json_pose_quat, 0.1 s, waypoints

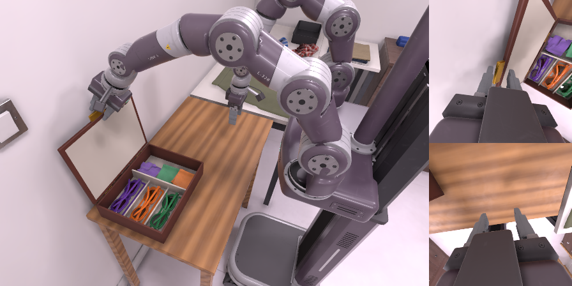R 355 -141 154, 1 0 -100, 0 -100 0, 59. L 670 217 328, 56 3 -83, -82 -4 -56, 33. Base. Camera 160 667 813, 23 -67 -70, -93 -37 5
{"right": {"position": [0.355, -0.141, 0.154], "rotation": [0.001, -1.000, 0.001, -0.003], "gripper": 0.059}, "left": {"position": [0.670, 0.217, 0.328], "rotation": [0.213, -0.693, 0.658, -0.204], "gripper": 0.033}, "base": [0.000, 0.000, 0.000]}

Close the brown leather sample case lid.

{"left": {"position": [0.675, 0.216, 0.321], "rotation": [0.210, -0.698, 0.654, -0.203]}, "base": [0.000, 0.000, 0.001]}
